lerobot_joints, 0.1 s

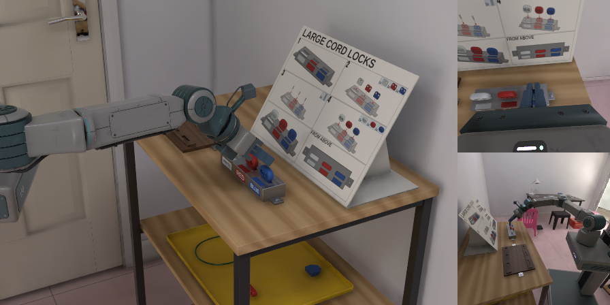R joints 69 83 88 101 86 -41 15, 699 -126 934, 68 27 -68, 38 -93 0, 4. Torso joints 503. Camera 521 -1349 1559, 7 89 -44, 100 -8 -1
{"j1.pos": 69.1, "j2.pos": 82.8, "j3.pos": 88.4, "j4.pos": 101.0, "j5.pos": 85.8, "j6.pos": -41.1, "j7.pos": 14.7, "grip.pos": 4, "t1.pos": 502.5}

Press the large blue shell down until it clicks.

{"j1.pos": 69.1, "j2.pos": 82.9, "j3.pos": 88.4, "j4.pos": 101.0, "j5.pos": 85.7, "j6.pos": -41.0, "j7.pos": 14.7, "grip.pos": 1, "t1.pos": 502.5}
